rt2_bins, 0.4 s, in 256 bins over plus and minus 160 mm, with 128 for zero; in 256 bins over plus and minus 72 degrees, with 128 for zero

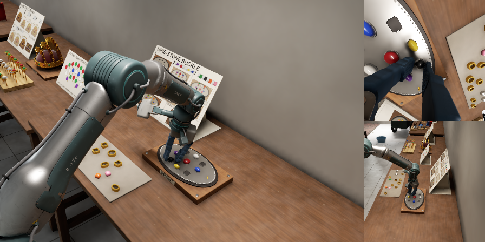R 664 77 49, -12 19 -97, -53 82 23, 25. Base. Camera -77 -452 785, 71 46 -54, 58 -81 7

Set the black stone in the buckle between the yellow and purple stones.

0 119 141 149 128 128 133 184 128 128 128
